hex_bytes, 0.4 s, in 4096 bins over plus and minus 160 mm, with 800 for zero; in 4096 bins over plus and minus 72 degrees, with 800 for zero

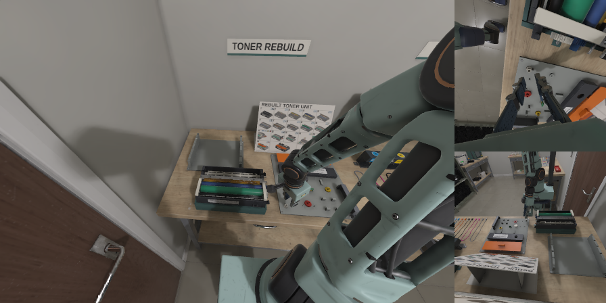R 270 604 316, 25 96 11, -43 0 90, 26. Base. Camera 1560, 0 70 71, 100 0 0

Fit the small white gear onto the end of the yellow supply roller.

8388028A37F27F7802DAE800800800
